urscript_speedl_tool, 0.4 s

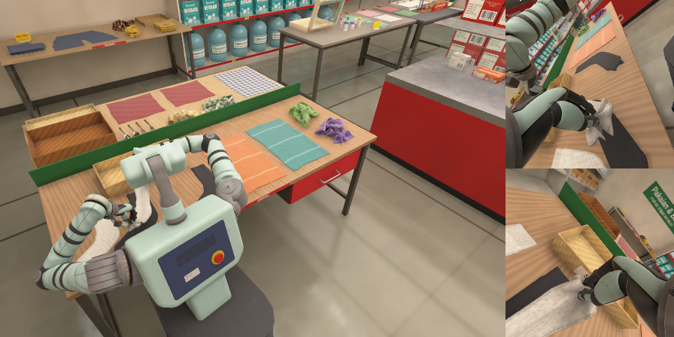R -520 927 1040, 0 100 0, -65 0 76, 0, tips 13 30 105, 18 41 105, 4 39 105. L -480 927 782, 0 100 0, -36 0 -93, 0, tips 14 -40 104, 19 -52 104, 4 -46 105. Base. Camera 1814, 0 64 77, 100 0 0

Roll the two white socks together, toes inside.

speedl(in_tool([0.067, 0.025, 0.013, 0.00, 0.00, 0.00]), a=5) # right
rq_move(255) # right
set_thumb([0.000, 0.000, 0.000]) # right
set_index([0.000, 0.000, 0.000]) # right
set_middle([0.000, 0.000, 0.000]) # right
speedl(in_tool([-0.059, 0.060, 0.011, 0.00, 0.00, 0.00]), a=5) # left
rq_move(255) # left
set_thumb([0.000, 0.000, 0.000]) # left
set_index([0.000, 0.000, 0.000]) # left
set_middle([0.000, 0.000, 0.000]) # left
set_base([0.000, 0.000, 0.000])
